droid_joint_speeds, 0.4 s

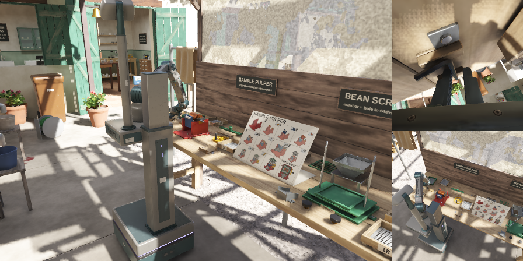R joints 58 61 -7 96 86 56 53, 458 -422 23, 75 21 -63, -1 95 31, 15. Torso joints 570. Base. Camera -1581 695 652, 78 -54 -31, -57 -82 0

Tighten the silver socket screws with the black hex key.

[0.00, -0.03, 0.00, 0.02, -0.01, 0.00, 0.02, 0.86, 0.000, 0.000, 0.000, 0.000]
